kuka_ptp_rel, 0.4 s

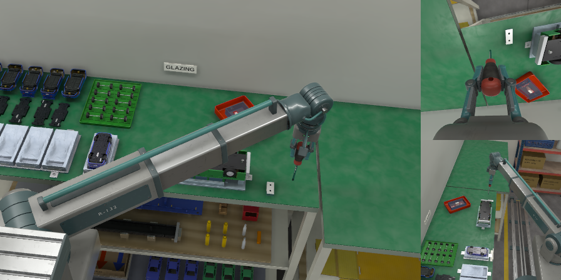R joints 58 98 160 160 3 -96 -51, 472 -657 174, 6 -1 -100, 12 99 0, 28. Torso joints 599. Base. Camera -562 -425 1337, 67 2 -74, 9 -99 5

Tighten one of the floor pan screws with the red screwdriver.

PTP_REL {A1 -0.80, A2 3.87, A3 12.1, A4 12.1, A5 -1.70, A6 -5.70, A7 -16.49}
GRIP(23.1)
